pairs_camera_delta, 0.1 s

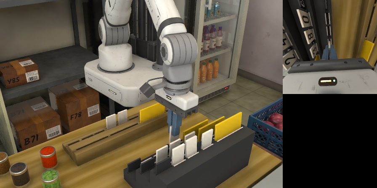R 86 95 779, 0 88 48, -60 -38 70, 4. Base. Camera 558, -1 -87 -49

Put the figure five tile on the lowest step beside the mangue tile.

position x=+1 y=+16 z=+8 rotation rx=-0.1 ry=+0.0 rz=+0.0 grip=-4 | base forward=+0 left=+0 turn_left=+0.0
